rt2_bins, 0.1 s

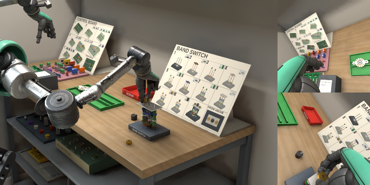R 348 -616 974, -2 0 -100, 100 5 -2, 13, tips 16 34 124, 23 62 125, 6 63 125, -10 40 61, -21 40 55. L 506 -67 1128, 0 0 -100, -100 0 0, 96, tips 15 12 123, 21 -106 124, 4 -106 125, -13 -107 122, -28 -104 102. Base. Camera -989 -1151 1525, 87 36 -34, 39 -92 1

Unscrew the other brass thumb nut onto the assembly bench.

0 128 128 128 128 128 170 255 127 127 129 128 129 128 128 128 128 128 128 128 128 128 128 128 128 128 128 128 128 0 128 128 128 128 128 128 128 128 128 128 128 128 128 128 128 128 128 128
